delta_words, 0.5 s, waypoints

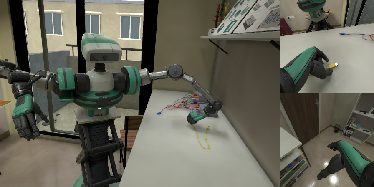R -365 353 655, 46 88 7, 14 1 -99, 96, tips 15 -12 123, 21 106 124, 4 106 125, -13 107 122, -28 104 102. L 387 536 1178, -2 87 50, 100 0 5, 15, tips 15 -26 124, 15 -68 125, 6 -43 74, -10 -40 66, -22 -39 60. Base. Camera 568, 2 29 96, 100 -5 0

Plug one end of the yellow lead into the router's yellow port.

R right 0 L right 1 down 17 away 9 tipaway 0 open 1t500500500i499501500m500500499r500500500l500500500 B500500500
